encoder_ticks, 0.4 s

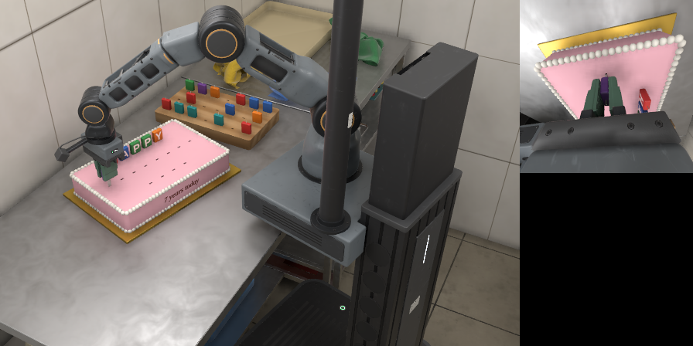R joints -42 46 80 0 53 135, 464 366 114, 0 1 -100, 100 -5 0, 11. Torso joints 540. Base. Camera -643 1088 1082, 52 -60 -61, -76 -65 0
1568,2577,2958,2049,2652,3584,11,540,0,0,2048

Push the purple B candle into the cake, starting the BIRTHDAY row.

1568,2603,2958,2049,2627,3589,0,540,0,0,2048
